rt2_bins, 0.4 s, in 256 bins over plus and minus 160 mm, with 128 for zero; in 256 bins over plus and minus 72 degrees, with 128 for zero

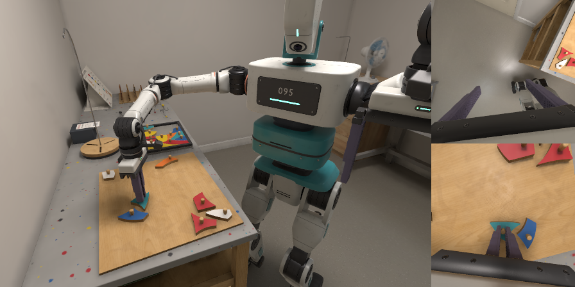R 513 -324 37, 0 0 -100, 80 60 0, 13. L 409 318 311, 0 0 -100, 0 -100 0, 128. Base. Camera 850 295 573, -69 -57 -46, -63 78 -2

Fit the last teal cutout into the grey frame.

0 128 128 140 128 128 128 254 128 128 128 128 128 128 0 128 128 128
